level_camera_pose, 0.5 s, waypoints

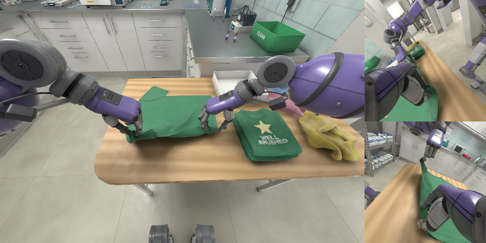R 108 344 244, -1 99 -15, -98 2 19, 32, tips 15 23 124, 20 70 125, 3 70 125, -12 71 122. L -140 293 192, 0 100 1, -100 0 -4, 0, tips 16 -38 123, 17 -54 124, 7 -45 63, -10 -43 56. Base. Head 0 52. Camera 1205, 0 78 62, 100 0 0
R527586311499599485402502519032t500500500i500500500m500500500r500500500 L465573298500600501400500496000t500500500i500500500m500500500r500500500 B500500500 E500500

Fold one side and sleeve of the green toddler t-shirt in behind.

R525589307500600494400501505031m501500500 L462577292500600500400500497000t500494498i500505498m500501502r499500500
